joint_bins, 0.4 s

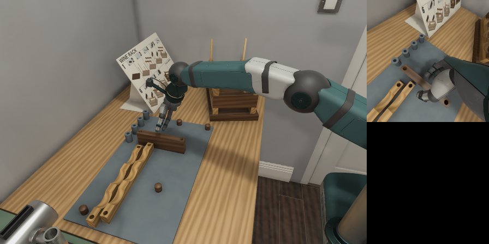R joints -78 63 39 59 74, 182 744 869, -55 22 -81, 84 22 -50, 44, tips 15 18 124, 21 76 125, 4 76 125. Torso joints 527. Base. Camera -412 386 1403, 73 32 -60, 38 -92 -3

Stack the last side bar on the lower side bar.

128 136 135 113 128 115 128 128 128 128 128 128 128 128 128 128 128 128 128
